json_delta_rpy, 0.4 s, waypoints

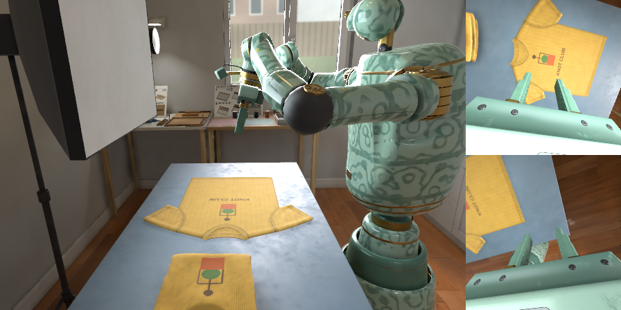R 395 -287 281, 20 0 -98, 0 -100 0, 45. L 506 142 285, 25 -4 -97, 4 -100 5, 45. Base. Camera 432 966 461, 11 -95 -30, -99 -11 -2

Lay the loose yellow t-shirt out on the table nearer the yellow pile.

{"right": {"position": {"x": -0.1, "y": -0.1, "z": -0.1}, "rotation": {"roll": -0.1, "pitch": 0.2, "yaw": 0.0}}, "left": {"position": {"x": -0.3, "y": -0.3, "z": 0.0}, "rotation": {"roll": 0.0, "pitch": 0.3, "yaw": 0.9}}, "base": {"forward": 36.0, "left": -42.2, "turn_left": -11.1}}
